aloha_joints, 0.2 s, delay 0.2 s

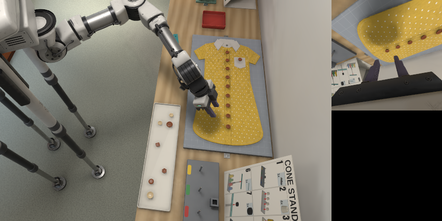R joints -13 98 95 95 -73 -61 -51, 777 -383 131, 42 -34 -84, 62 78 -1, 40. Torso joints 622. Base. Camera 438 -766 984, 16 46 -88, 94 -33 0
[-0.219, 1.715, 1.662, 1.656, -1.277, -1.065, -0.888, 0.37, 0.622, 0.000, 0.000, 0.000]

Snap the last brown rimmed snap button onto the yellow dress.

[-0.285, 1.737, 1.632, 1.772, -1.279, -1.097, -0.933, 0.37, 0.622, 0.000, 0.000, 0.000]
